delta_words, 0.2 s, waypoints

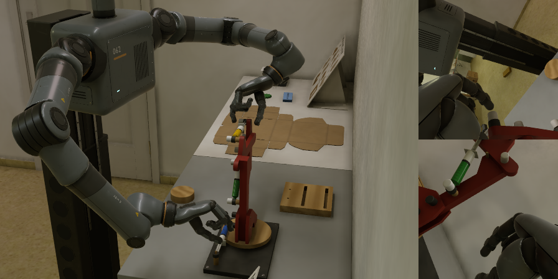R 26 766 1138, 68 71 -18, 72 -61 33, 12, tips 16 27 123, 25 67 125, 6 44 75, -13 40 67. L 99 588 1468, -16 85 -50, 98 10 -14, 33, tips 16 -12 123, 27 -80 125, 6 -44 74, -13 -40 65. Base. Camera 907, -1 41 91, 100 1 0

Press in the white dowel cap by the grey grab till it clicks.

R open 1t500500500i500500500m500500500r500500500 L close 1t500500500i499500500m500500501r500500501 B500500500
